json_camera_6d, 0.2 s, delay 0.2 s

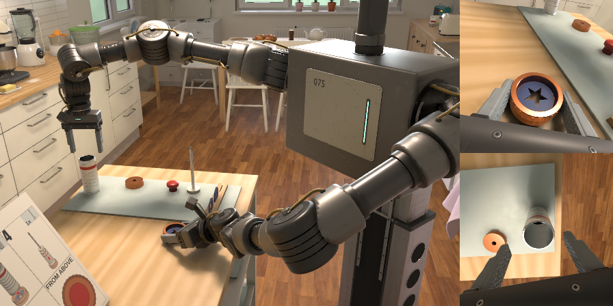R -448 -14 1370, 3 91 41, -100 1 4, 76. L -148 215 1192, -71 17 69, 62 -33 72, 65. Base. Camera 696, -2 -91 -41
{"right": {"position": [-0.448, -0.014, 1.370], "rotation": [-0.036, 0.410, -0.911, -0.999, 0.008, 0.044], "gripper": 0.076}, "left": {"position": [-0.148, 0.215, 1.192], "rotation": [-0.350, -0.928, -0.128, 0.615, -0.331, 0.716], "gripper": 0.065}, "base": [0.000, 0.000, 0.000]}

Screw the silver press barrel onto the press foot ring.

{"right": {"position": [-0.449, -0.004, 1.375], "rotation": [-0.037, 0.410, -0.911, -0.999, 0.007, 0.044], "gripper": 0.076}, "left": {"position": [-0.148, 0.215, 1.192], "rotation": [-0.350, -0.928, -0.128, 0.615, -0.331, 0.716], "gripper": 0.055}, "base": [0.000, 0.000, 0.000]}
